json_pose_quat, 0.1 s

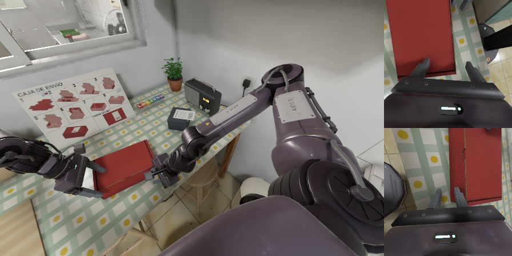R 418 -64 47, 44 42 -79, 88 -2 47, 32. L 485 108 93, -17 -40 -90, -97 24 8, 91. Base. Camera 120 -46 592, 58 -39 -72, -56 -83 0
{"right": {"position": [0.418, -0.064, 0.047], "rotation": [0.021, 0.639, 0.699, 0.321], "gripper": 0.032}, "left": {"position": [0.485, 0.108, 0.093], "rotation": [0.194, 0.608, -0.762, 0.104], "gripper": 0.091}, "base": [0.000, 0.000, 0.000]}

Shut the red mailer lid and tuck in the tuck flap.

{"right": {"position": [0.438, -0.074, 0.046], "rotation": [0.005, 0.605, 0.729, 0.321], "gripper": 0.033}, "left": {"position": [0.483, 0.108, 0.088], "rotation": [0.200, 0.609, -0.762, 0.096]}}
